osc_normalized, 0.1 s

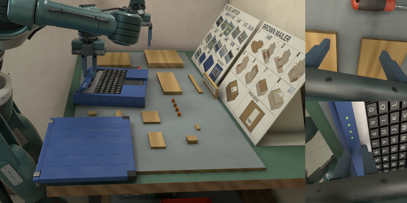R 287 33 72, 0 0 -100, 96 -27 0, 21. L 503 262 121, -1 0 -100, -96 28 1, 96. Base. Camera 151 -1304 506, 25 90 -37, 97 -25 3

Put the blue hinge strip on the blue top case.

[0.007, -0.003, 0.000, -0.013, 0.002, -0.015, 0.82, 0.000, 0.000, 0.000, 0.000, 0.000, 0.000, -0.75, 0.000, 0.000, 0.000]
